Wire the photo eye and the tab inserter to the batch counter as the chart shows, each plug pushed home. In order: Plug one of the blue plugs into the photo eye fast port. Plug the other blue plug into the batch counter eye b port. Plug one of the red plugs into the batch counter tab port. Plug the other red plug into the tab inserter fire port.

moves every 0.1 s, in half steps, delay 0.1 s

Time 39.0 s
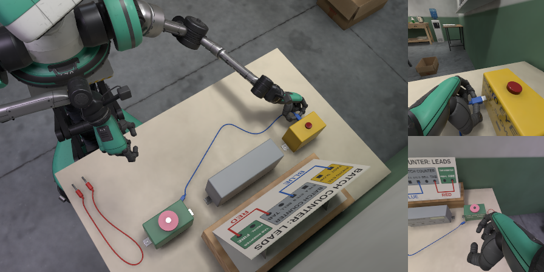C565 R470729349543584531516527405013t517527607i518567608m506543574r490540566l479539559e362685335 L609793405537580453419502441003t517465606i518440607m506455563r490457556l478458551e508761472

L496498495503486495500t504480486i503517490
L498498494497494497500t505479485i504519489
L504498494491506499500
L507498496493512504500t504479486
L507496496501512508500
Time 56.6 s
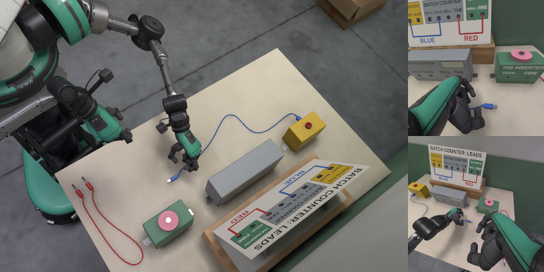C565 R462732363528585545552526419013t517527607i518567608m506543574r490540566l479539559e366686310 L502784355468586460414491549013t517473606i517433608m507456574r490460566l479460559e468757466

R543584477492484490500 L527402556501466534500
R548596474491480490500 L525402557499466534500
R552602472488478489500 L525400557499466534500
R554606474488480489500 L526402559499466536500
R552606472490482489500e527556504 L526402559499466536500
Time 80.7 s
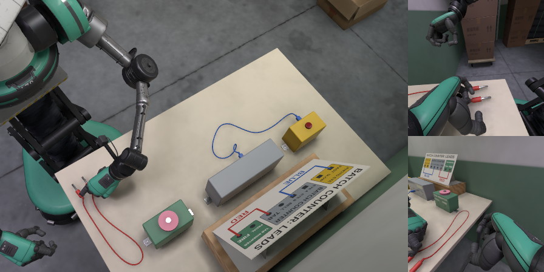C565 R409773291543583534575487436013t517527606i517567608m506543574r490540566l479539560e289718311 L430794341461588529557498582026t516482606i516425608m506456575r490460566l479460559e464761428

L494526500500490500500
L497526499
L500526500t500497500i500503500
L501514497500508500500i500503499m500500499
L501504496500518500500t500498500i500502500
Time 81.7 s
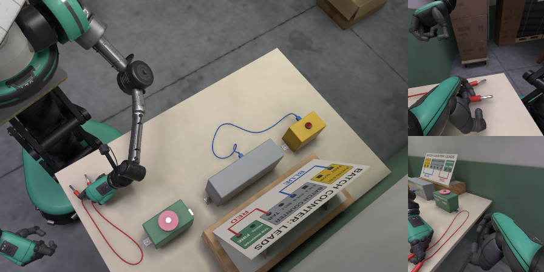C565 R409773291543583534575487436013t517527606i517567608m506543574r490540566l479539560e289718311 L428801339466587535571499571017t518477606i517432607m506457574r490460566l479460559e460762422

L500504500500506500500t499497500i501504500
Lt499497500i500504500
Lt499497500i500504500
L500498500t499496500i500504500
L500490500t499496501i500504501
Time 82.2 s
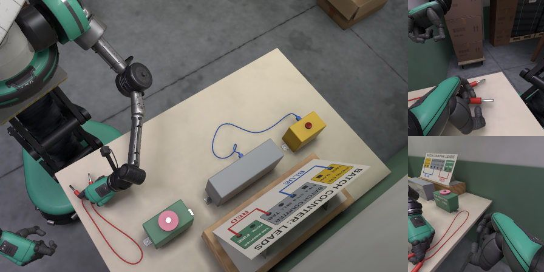C565 R409773291543583534575487436013t517527606i517567608m506543574r490540566l479539560e289718311 L429801339468588536574499567011t518473606i518437607m506457574r490460566l479460559e460761419

L500482500t500496500i501505500
L498476501t500496500i501505500
L498468501i501505500e511486501
L500460500t500497500i500505500
L502460499t500497500i500505500
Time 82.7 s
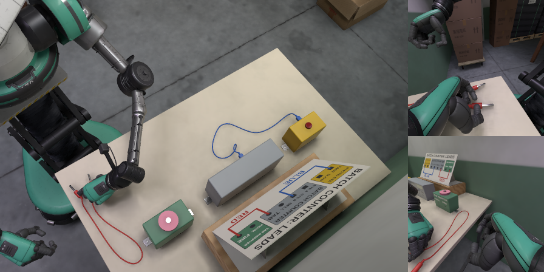C565 R409773291543583534575487436013t517527606i517567608m506543574r490540566l479539560e289718311 L428795339468588536574499567002t518467606i519443608m506457574r490460566l479460559e461759419

L500466500t500497500i500505500
L500478500t500497500
Lt500496500
Lt500496500
Lt500496500i500501499
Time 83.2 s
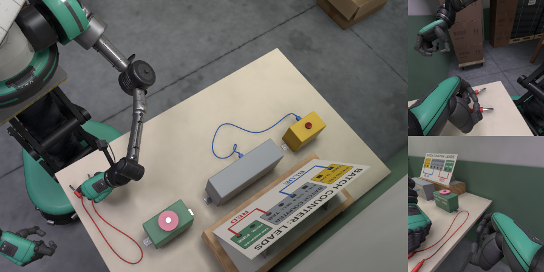C565 R409773291543583534575487436013t517527606i517567608m506543574r490540566l479539560e289718311 L428789339468588536574499567000t518462607i519448608m506457574r490460566l479460559e463757418

Lt500501500i500495500
L500506500500508500500t500507500i499490499
L500510500500514500500t500511500i499487499
L500510500500518500500t500510500
L500510500500518500500
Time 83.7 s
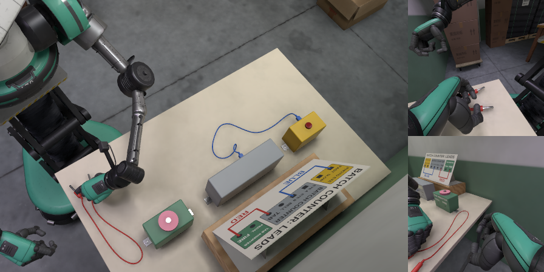C565 R409773291543583534575487436013t517527606i517567608m506543574r490540566l479539560e289718311 L429791339471587539579499561009t517470607i518436607m506456575r490460566l479460559e461756415

L502512499499518498500t500502500
L502512499499518498500
L500512500500518500500
L499512498500518500500
L500514500500514500500
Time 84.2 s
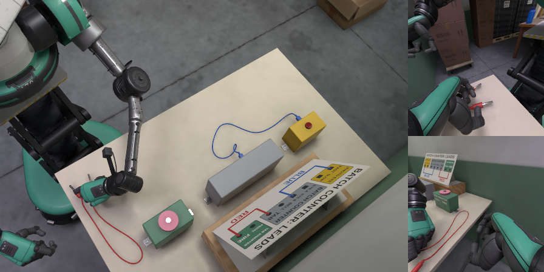C565 R409773291543583534575487436013t517527606i517567608m506543574r490540566l479539560e289718311 L429794339478587543588499547012t518472607i518434607m506456575r490460566l479460559e458754409

L500516500499510498500
L500520500
L500522500500502500500
L501524502
L500522500
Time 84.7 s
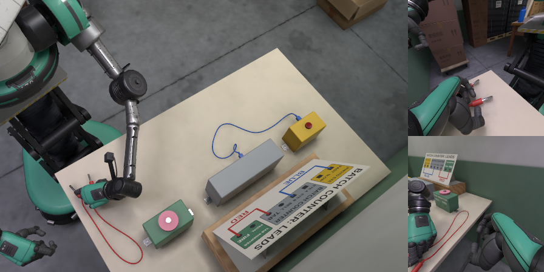C565 R409773291543583534575487436013t517527606i517567608m506543574r490540566l479539560e289718311 L429799339481587545591499542012t518472607i518434607m506456575r490460566l479460559e456755407

L500514500
Li499500500
hold
Lt499497500i500502500
Lt499495500i500504501
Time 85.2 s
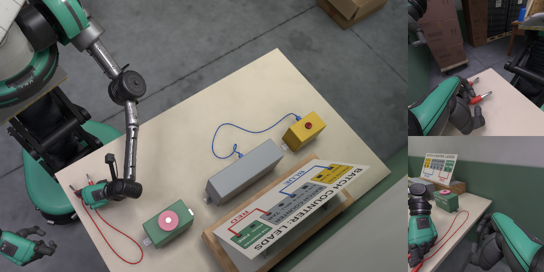C565 R409773291543583534575487436013t517527606i517567608m506543574r490540566l479539560e289718311 L430801339481588544591499542011t518472606i518435607m506456574r490460566l479460559e456755407

hold
Li500504500
Li500505500
Lt500499500
Lt500498500i501504500
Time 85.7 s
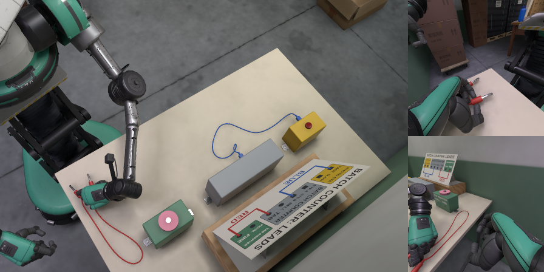C565 R409773291543583534575487436013t517527606i517567608m506543574r490540566l479539560e289718311 L429801339481588544591499542004t518467606i518439607m506457574r490460566l479460559e456755407

Lt500497500i500499500
Lt499500500i500502500
Lt500496498i501505498m500500498r500500498l500500498
Lt500493496i501509496m500500497r500500497
Lt500492496i501509496l501500497
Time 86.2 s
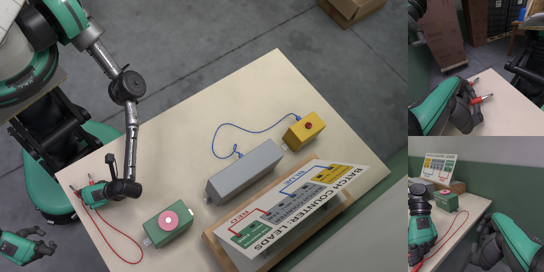C565 R409773291543583534575487436013t517527606i517567608m506543574r490540566l479539560e289718311 L429801339481588544591499542002t518466606i519441607m506457573r490460565l479460559e456755407

Lm500500497r500500497
Lt500492497m500500497r500500497l501500498
L501502502m500500497l500500498
L501496502m500500497r500500497l500500498
L501488502
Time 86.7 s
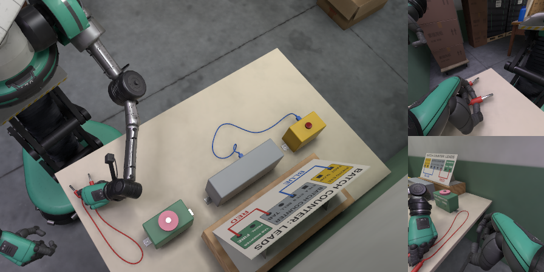C565 R409773291543583534575487436013t517527606i517567608m506543574r490540566l479539560e289718311 L429801339481588544591499542001t518465605i518442607m506456569r490460561l479460555e456755407

L500482500t500493497i501508497m500500497r500499497l500499498
L500478500t500496498i501505498m500500497l500499498
L500468500t501497499i501504499l500499498
L500458500m500499498r499499499
L500460500l500499499
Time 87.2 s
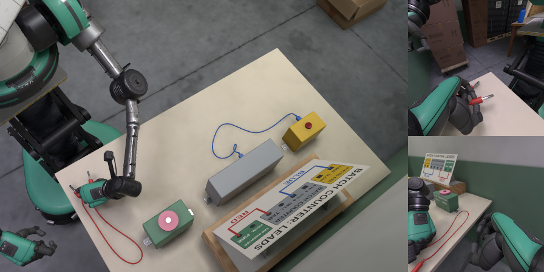C565 R409773291543583534575487436013t517527606i517567608m506543574r490540566l479539560e289718311 L429795339481588544591499542002t518466606i519441608m506456565r490459558l479459552e457754408

L500466500r499499499
L500480500
L500492500
hold
hold
L510494505500486500500t500493497i501507497r500499500e518500522
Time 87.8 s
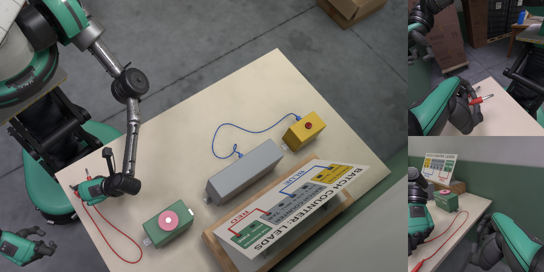C565 R409773291543583534575487436013t517527606i517567608m506543574r490540566l479539560e289718311 L429789339481587544591498542002t518466606i519442608m506455564r490458557l478458552e458753408

L523490511499470498500t500492496i501508496
L538486519501454497500t500491496i501509495r500499499
L547482522501442497500t501492497i501507496m500500499
L552480523501436497500l500500499
L551480525501434497500t502491496i502509495
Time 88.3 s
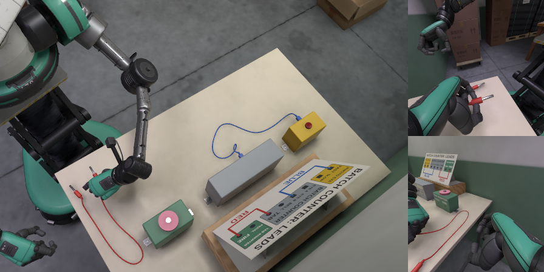C565 R409773291543583534576487436013t517527606i517567608m506543574r490540566l479539560e289718311 L436786342470588537573497569002t517465606i518442608m506455563r490457556l478458552e466755421

L549480526503434497500t501489494i502511494
L549480526503434497500t501487493i502512493
L548480524501434497500t502486492i503513492
L546482525501434497500t502485492i503515491e512484587
L546482525504434499500t502484491i503515490
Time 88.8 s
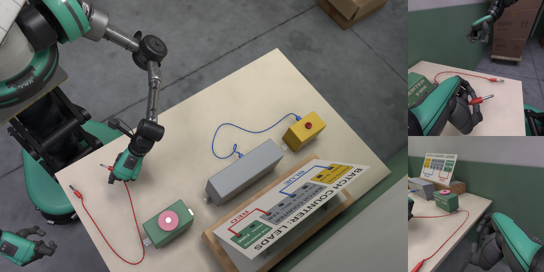C565 R409773291543583534575487436013t517527606i517567608m506543574r490540566l479539560e289718311 L449781347456589514519494598001t517465605i518442608m506455563r490457556l478458551e472756446

L546480525504434499500
L544482525502434499500
L544482525502434499500
L544480525504434499500
L544480525504434499500
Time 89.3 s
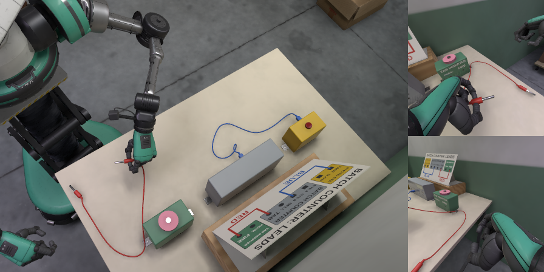C565 R409773291543583534575487436013t517527606i517567608m506543574r490540566l479539560e289718311 L462776353458590488458493590001t517465606i520443607m506455563r490457556l478458551e473750465

L545482523504434501500
L545486523504434501500
L551492521504432501500
L559502518503432501500
L566514516503434501500e501510483
